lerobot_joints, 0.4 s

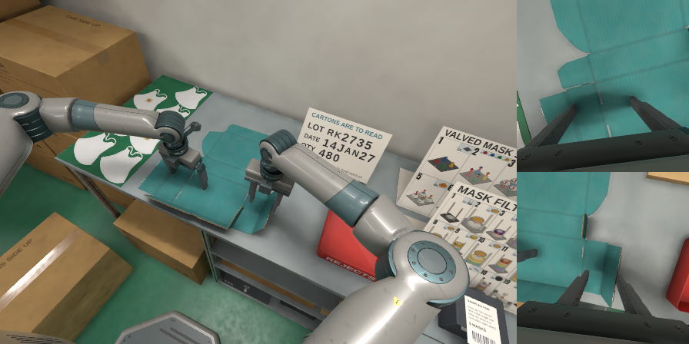R joints 100 32 -101 99 99 -80 62, 618 -136 82, 0 5 -100, 5 -100 -5, 65. L joints 90 34 -97 100 86 -82 64, 628 156 15, 6 0 -100, -5 -100 0, 128. Torso joints 650. Base. Camera 244 -236 750, 57 19 -80, 41 -91 7
{"right_j1.pos": 100.4, "right_j2.pos": 32.1, "right_j3.pos": -101.2, "right_j4.pos": 98.5, "right_j5.pos": 99.1, "right_j6.pos": -80.4, "right_j7.pos": 62.1, "right_grip.pos": 51, "left_j1.pos": 90.2, "left_j2.pos": 33.6, "left_j3.pos": -96.5, "left_j4.pos": 99.7, "left_j5.pos": 86.1, "left_j6.pos": -82.1, "left_j7.pos": 63.6, "left_grip.pos": 100, "t1.pos": 650.3, "forward.pos": 0.0, "left.pos": 0.0, "turn_left.pos": 0.0}

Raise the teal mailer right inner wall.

{"right_j1.pos": 100.2, "right_j2.pos": 31.0, "right_j3.pos": -104.0, "right_j4.pos": 101.0, "right_j5.pos": 94.2, "right_j6.pos": -78.7, "right_j7.pos": 65.8, "right_grip.pos": 45, "left_j1.pos": 89.6, "left_j2.pos": 33.5, "left_j3.pos": -96.9, "left_j4.pos": 99.7, "left_j5.pos": 85.7, "left_j6.pos": -81.6, "left_j7.pos": 63.1, "left_grip.pos": 100, "t1.pos": 650.1, "forward.pos": 0.0, "left.pos": 0.0, "turn_left.pos": 0.0}
